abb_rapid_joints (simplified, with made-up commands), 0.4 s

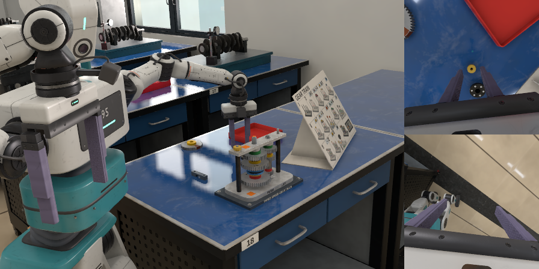R joints -3 121 33 101 -52 108 -152, 333 -384 398, 0 0 -100, 0 -100 0, 128. L joints 53 95 -74 62 -77 73 86, 276 729 48, 0 0 -100, 86 50 0, 46. Torso joints 357. Base. Camera 769 -944 731, -34 88 -34, 94 34 -6
T_ROB_R: MoveAbsJ [-3.0,121.4,32.7,100.9,-51.6,108.1,-152.5], v10, fine, tool0;
T_ROB_R: g_MoveTo 128.0;
T_ROB_L: MoveAbsJ [53.2,94.6,-74.1,61.9,-77.2,73.2,86.1], v10, fine, tool0;
T_ROB_L: g_MoveTo 45.5;
Set_torso [357.0];
Set_base [0.0,0.0,0.0];

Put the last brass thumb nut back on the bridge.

T_ROB_L: MoveAbsJ [51.6,93.3,-75.8,60.7,-75.6,70.3,85.4], v50, fine, tool0;
T_ROB_L: g_MoveTo 39.7;
Set_base [-0.1,0.0,0.0];
